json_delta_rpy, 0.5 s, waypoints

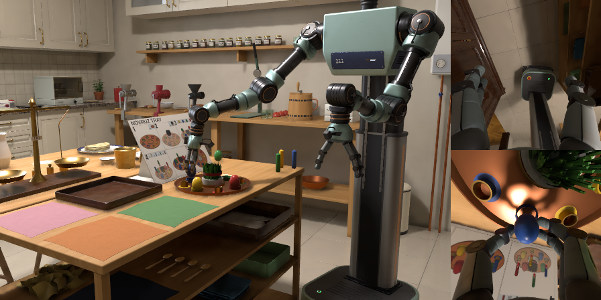R 557 -505 820, 9 -12 -99, 80 60 0, 34, tips 0 -26 146, 12 26 146, -12 25 147. L 511 175 922, 0 0 -100, 0 -100 0, 126, tips 0 75 145, 12 -74 147, -12 -74 147. Base. Camera 1692 907 1226, -68 -72 -18, -73 69 0

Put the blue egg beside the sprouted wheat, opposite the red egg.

{"right": {"position": {"x": 0.0, "y": 0.8, "z": -9.9}, "grip": 0.15, "thumb": {"thumb_x": 0.0, "thumb_y": 8.1, "thumb_z": -2.9}, "index": {"index_x": 0.0, "index_y": -7.4, "index_z": -2.0}, "middle": {"middle_x": 0.0, "middle_y": -6.5, "middle_z": -1.4}}, "left": {"position": {"x": 0.1, "y": 0.0, "z": -0.1}, "rotation": {"roll": -0.1, "pitch": 0.0, "yaw": 0.0}}, "base": {"forward": -0.2, "left": 0.0, "turn_left": 0.0}}
